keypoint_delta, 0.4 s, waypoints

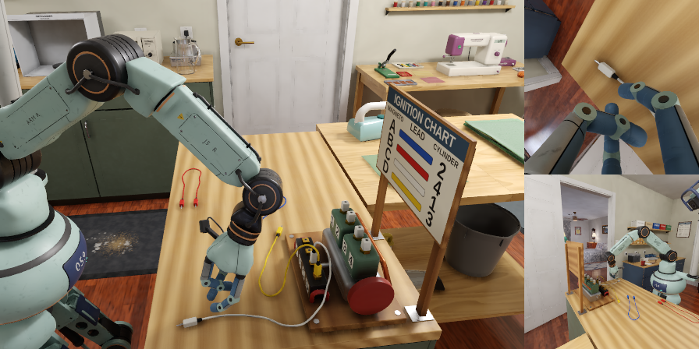R -109 593 538, -43 88 -21, 84 48 25, 26, tips 0 28 103, 15 9 147, -15 9 147. Base. Camera 1514, 0 50 87, 100 1 0

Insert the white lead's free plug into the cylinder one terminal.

R504521493479484511466488508t500500500i500500500m500500500 B500500500
